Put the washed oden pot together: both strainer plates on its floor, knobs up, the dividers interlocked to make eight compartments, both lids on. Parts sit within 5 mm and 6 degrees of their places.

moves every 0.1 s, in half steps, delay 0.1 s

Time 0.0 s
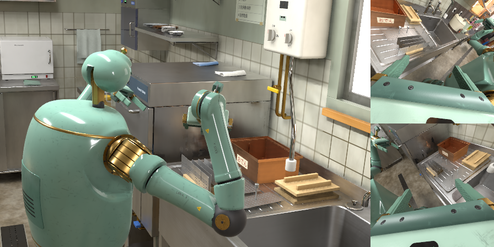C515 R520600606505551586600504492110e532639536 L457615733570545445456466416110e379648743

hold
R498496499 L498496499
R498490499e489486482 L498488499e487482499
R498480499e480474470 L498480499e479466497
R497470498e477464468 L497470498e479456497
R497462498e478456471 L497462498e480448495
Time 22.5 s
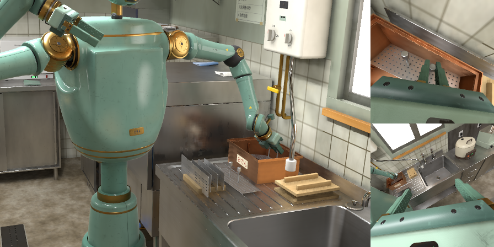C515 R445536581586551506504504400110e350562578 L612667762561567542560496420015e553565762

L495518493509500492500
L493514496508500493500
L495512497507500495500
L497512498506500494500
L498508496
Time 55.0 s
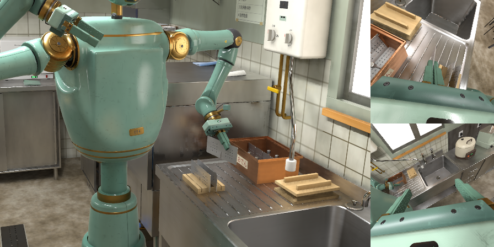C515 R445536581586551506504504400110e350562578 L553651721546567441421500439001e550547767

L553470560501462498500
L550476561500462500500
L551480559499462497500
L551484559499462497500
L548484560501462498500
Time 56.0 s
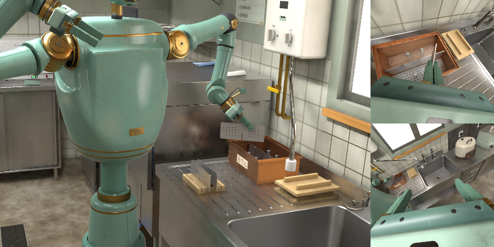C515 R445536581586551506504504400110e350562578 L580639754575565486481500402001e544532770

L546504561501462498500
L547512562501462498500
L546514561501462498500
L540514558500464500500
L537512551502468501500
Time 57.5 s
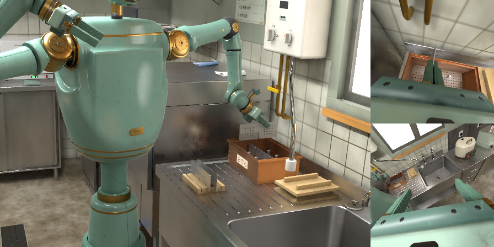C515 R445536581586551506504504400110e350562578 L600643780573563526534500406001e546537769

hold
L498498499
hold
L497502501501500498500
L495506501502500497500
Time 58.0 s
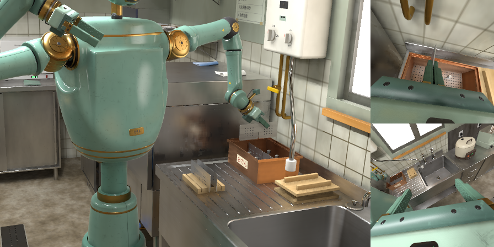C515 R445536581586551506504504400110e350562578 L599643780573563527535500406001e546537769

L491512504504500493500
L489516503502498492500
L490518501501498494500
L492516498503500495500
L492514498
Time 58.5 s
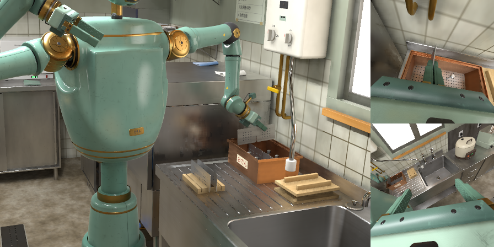C515 R445536581586551506504504400110e350562578 L597647781576559529536500407001e548542769

L494512499500500500500
L496512500498500503500
L496514500
L496516500499500506500
L497516498498500508500
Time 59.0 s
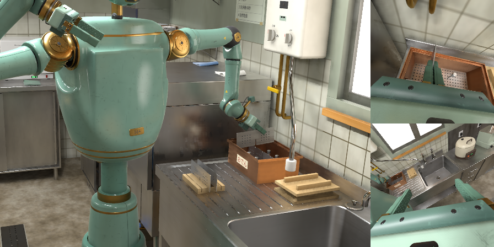C515 R445536581586551506504504400110e350562578 L597650780576559529535500406001e549546769

L498516499497500510500
L498518499497500510500
L500518500497500510500
L500520500496500507500
L500524500497500505500
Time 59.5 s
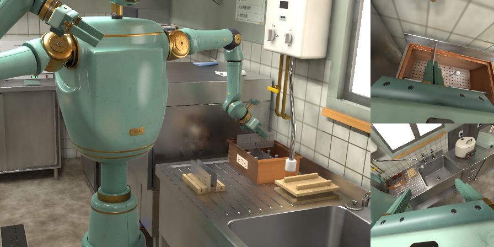C515 R445536581586551506504504400110e350562578 L598655781571565527535500406001e549548768

L499530502
L498534499
L498536499
L497536501
L497534501
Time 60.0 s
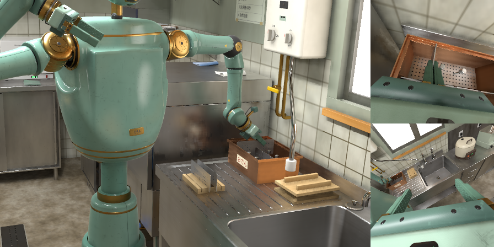C515 R445536581586551506504504400110e350562578 L598664781570566527535500407001e551556767

L498528499
L498522499
L497514501
L499508502
hold
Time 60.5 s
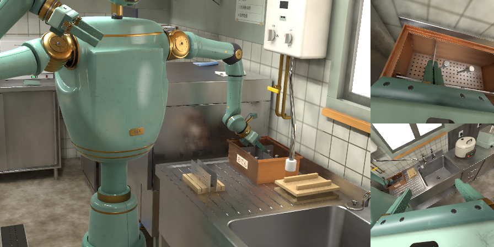C515 R445536581586551506504504400110e350562578 L598671781570566527535500407001e551563765

L498500499
hold
hold
L498500499500500500513
hold
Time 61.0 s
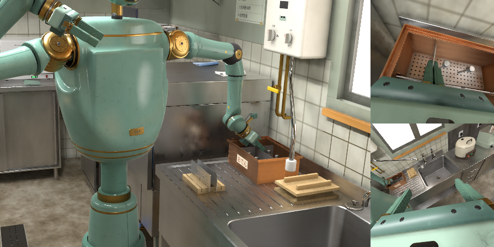C515 R445536581586551506504504400110e350562578 L598671781570566527535500407001e551563765

hold
hold
hold
hold
hold
L500490500
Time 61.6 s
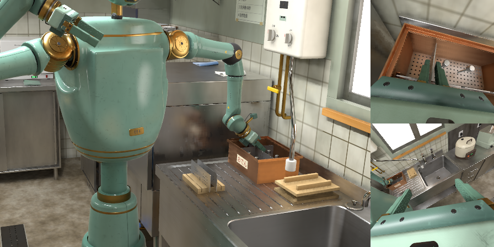C515 R445536581586551506504504400110e350562578 L598671781570566527535500407014e551563765

L500480500
L500460500
L499444497
L494440490500506500500
L484446479500512500503
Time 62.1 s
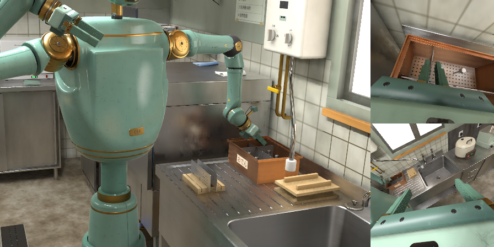C515 R445536581586551506504504400110e350562578 L597661780570566526535500406014e551555767

L474460464500522500500
L463476451499530502500
L456488445497534501500
L453494441498536499500
L453494438498536499500
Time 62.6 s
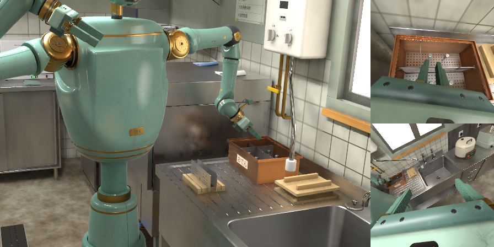C515 R445536581586551506504504400110e350562578 L588653768574567509512500401017e549545768

L451496437498536499500
L451498437500536500500
L449502436500536500500
L448504438498536499500
L449504441497538501500
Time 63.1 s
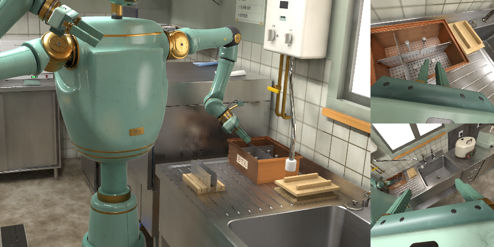C515 R445536581586551506504504400110e350562578 L575653751573567484478501402017e549546768

L450504439499538502500
L448504438500536500500
L447504440498536499500
L447504440497536501500
L449506441499536502500
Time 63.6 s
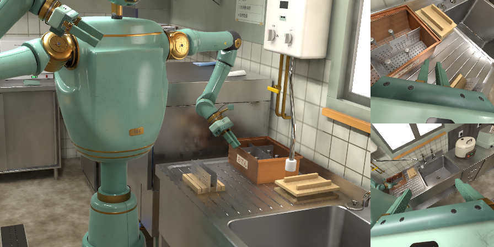C515 R445536581586551506504504400110e350562578 L561655734563567460446501416017e550550768

L447508440500536500500
L447508440498538499500
L446510441497538501500
L445512443499536502500
L445514443500536500500
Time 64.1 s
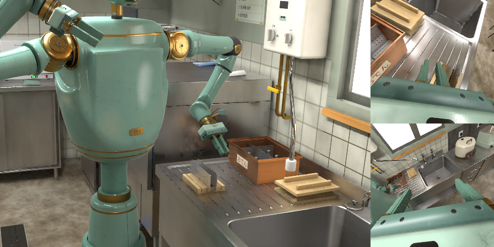C515 R445536581586551506504504400110e350562578 L547658718546567441421500439017e550556767

L450512446500534500500
L457510454499528502500
L470506469499520502500
L481504480500512500500
L492502491500506500500
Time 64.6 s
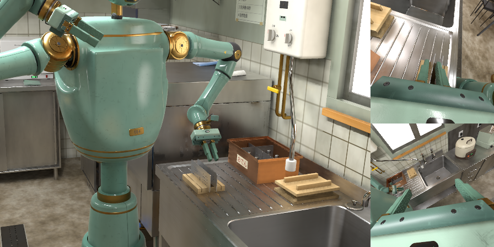C515 R445536581586551506504504400110e350562578 L536661706530567432408500460017e550562766

L498500496
L498500499500502500500
hold
hold
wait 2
L500506500
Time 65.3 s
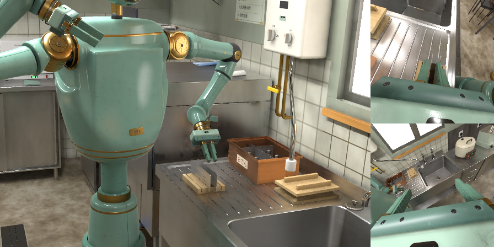C515 R445536581586551506504504400110e350562578 L535661705528567431407500462017e550563766

L500514500
L498524499500502500500
L498532499
L498538499e501534487
L499538502
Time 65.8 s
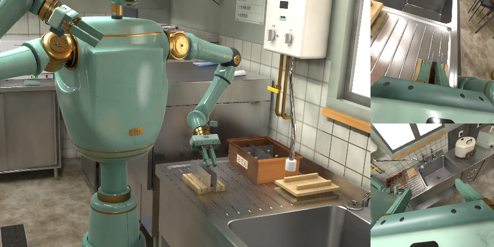C515 R445536581586551506504504400110e350562578 L535667705527567431407500463017e550568765

L500534500
L499526502
L499516502
L499510502
hold
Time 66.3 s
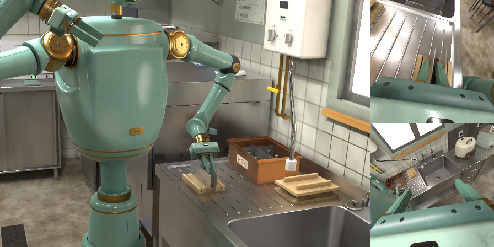C515 R445536581586551506504504400110e350562578 L535674705528567431407500463017e550575762

hold
L500500500500500500483
hold
hold
hold
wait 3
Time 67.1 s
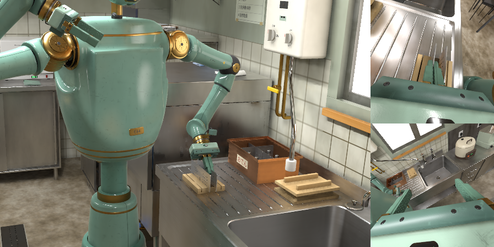C515 R445536581586551506504504400110e350562578 L535675705528567431407500463001e549575762

hold
L500488500
L500474500
L502456501
L505442503500498500500
L516438512500492500500
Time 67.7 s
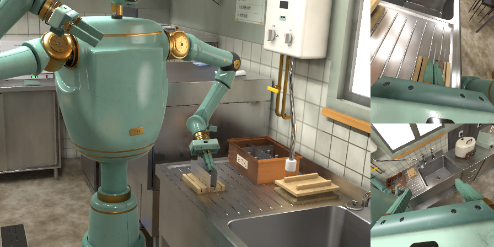C515 R445536581586551506504504400110e350562578 L535669705527567431407500463001e550571763

L527442520498484499500
L542452531498476499500
L553462540498470499500
L560468544498466499500
L561470547500464500500
